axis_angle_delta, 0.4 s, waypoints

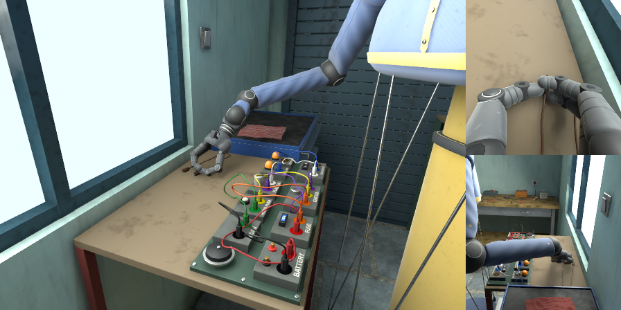R 627 -383 16, 57 40 -72, 74 -62 25, 0, tips 0 -10 158, 15 0 156, -15 17 162. Base. Camera 600 581 453, -10 -93 -36, -99 10 1

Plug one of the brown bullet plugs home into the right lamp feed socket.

position: -3.6 -0.3 6.1; rotation: -0.49 -0.46 0.74 10.7; thumb: 0.0 1.0 -0.6; index: 0.0 -0.2 -0.1; middle: 0.0 -1.9 -0.9
base: 0.0 0.0 0.0
